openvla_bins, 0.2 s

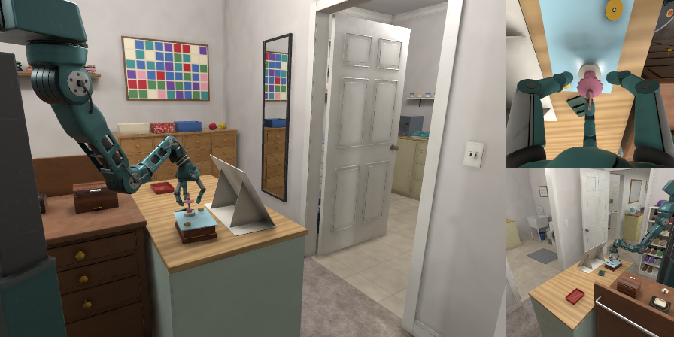R -269 133 1243, -1 97 23, -100 -2 5, 60, tips 0 -38 152, 33 19 152, -33 19 153. Base. Camera 545, 1 -97 -23

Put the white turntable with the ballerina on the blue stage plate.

128 97 121 128 128 128 105 128 128 128 128 128 128 128 128 128 128 128 128
